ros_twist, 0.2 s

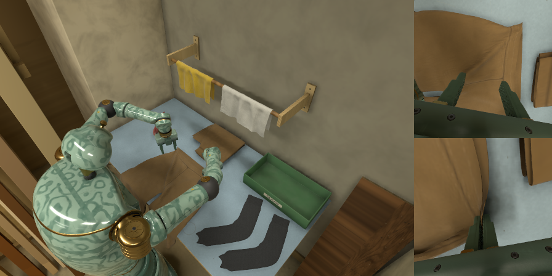R 574 -74 24, 0 -1 -100, 100 -1 0, 4. L 481 174 159, 1 0 -100, 94 -35 0, 61. Base. Camera 0 -649 1158, 49 52 -70, 71 -70 -2

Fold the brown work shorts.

right_twist: {linear: {x: 0.000, y: 0.000, z: 0.000}, angular: {x: 0.00, y: 0.00, z: 0.00}}
right_gripper: {position: 0.006}
left_twist: {linear: {x: -0.060, y: -0.087, z: -0.001}, angular: {x: -0.12, y: -0.06, z: -0.40}}
left_gripper: {position: 0.061}
cmd_vel: {linear: {x: 0.000, y: 0.000}, angular: {z: 0.00}}
